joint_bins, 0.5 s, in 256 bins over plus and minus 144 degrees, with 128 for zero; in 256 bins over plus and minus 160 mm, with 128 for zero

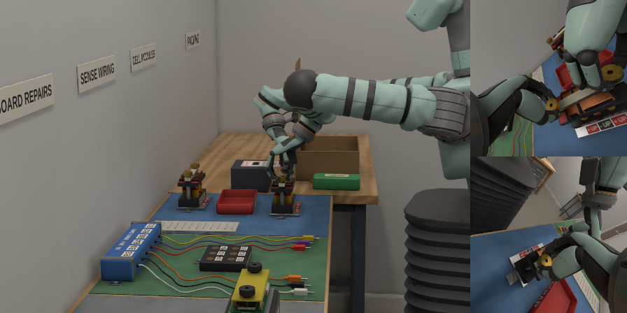R joints 90 30 -65 58 151 -104 -50, 545 -13 105, -1 1 -100, -61 80 1, 17, tips 14 26 103, 20 55 105, 4 55 104. L joints 106 45 -92 111 99 -111 159, 516 88 105, 1 0 -100, -86 -52 0, 19, tips 13 -24 104, 20 -55 105, 5 -56 104. Torso joints 188. Base. Camera -158 1972 588, 39 -90 -21, -92 -39 -2

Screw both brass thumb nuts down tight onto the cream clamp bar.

126 140 125 150 105 160 157 6 127 123 131 128 130 129 129 130 129 118 139 137 135 109 151 82 6 128 123 126 128 132 127 127 132 127 127 128 128 128
